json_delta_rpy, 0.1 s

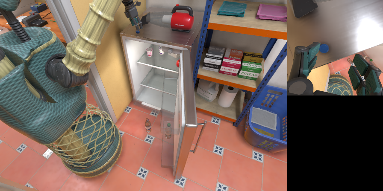R 712 -183 993, 25 -8 -96, -52 -85 -7, 76. Camera -233 -893 1541, 52 41 -75, 53 -84 -9

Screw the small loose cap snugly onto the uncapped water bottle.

{"arm": {"position": {"x": 6.8, "y": 7.6, "z": 0.2}, "rotation": {"roll": 1.2, "pitch": -0.3, "yaw": 2.4}}}
